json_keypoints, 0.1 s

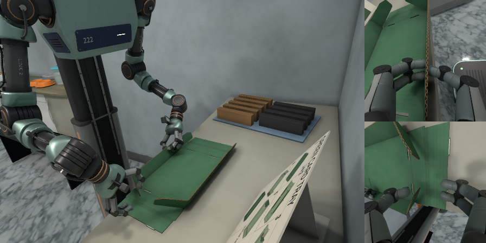R 403 -214 60, 11 48 -87, 7 -88 -48, 50, tips 0 -34 131, 12 33 132, -12 33 132. L 289 66 26, 29 -75 -60, -93 -7 -37, 0, tips 0 9 129, 12 -6 130, -12 -6 130. Base. Camera 876 -508 547, -59 68 -43, 78 62 -9
{"right": {"points": [389.8, -271.3, 164.4, 401.0, -183.1, 76.7, 405.7, -244.1, 43.5], "thumb": [0.0, -33.8, 130.8], "index": [11.5, 33.2, 132.1], "middle": [-11.5, 32.6, 132.0]}, "left": {"points": [254.0, 155.6, 97.3, 280.1, 65.3, 22.1, 298.7, 66.7, 29.5], "thumb": [0.0, 9.3, 128.9], "index": [11.5, -5.6, 130.1], "middle": [-11.5, -5.6, 130.2]}, "base": [0.0, 0.0, 0.000]}

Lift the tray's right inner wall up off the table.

{"right": {"points": [391.7, -287.4, 154.5, 405.4, -199.8, 66.5, 409.7, -260.8, 33.8], "thumb": [0.0, -33.9, 130.8], "index": [11.5, 32.7, 131.9], "middle": [-11.5, 32.6, 131.6]}, "left": {"points": [254.6, 155.7, 97.3, 280.5, 65.4, 21.9, 299.1, 66.8, 29.4], "thumb": [0.0, -1.4, 122.1], "index": [11.5, 3.3, 124.7], "middle": [-11.5, 3.8, 125.0]}}
